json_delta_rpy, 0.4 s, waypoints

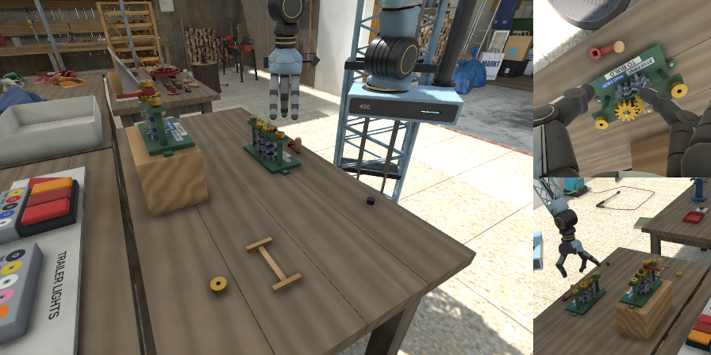R 342 -299 171, 0 0 -100, 96 29 0, 64, tips 0 -52 176, 30 124 157, 0 35 178, -30 125 157. Base. Camera 1179 -36 436, -79 -31 -52, -36 93 -2

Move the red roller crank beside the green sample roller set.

{"arm": {"position": {"x": -12.5, "y": 23.7, "z": -15.9}, "rotation": {"roll": -0.1, "pitch": 0.0, "yaw": 21.0}, "grip": 0.28, "thumb": {"thumb_x": 0.0, "thumb_y": 15.8, "thumb_z": -0.4}, "index": {"index_x": 0.0, "index_y": 0.2, "index_z": 0.3}, "middle": {"middle_x": 0.0, "middle_y": -7.1, "middle_z": -0.5}, "ring": {"ring_x": 0.0, "ring_y": -0.6, "ring_z": -0.2}}}
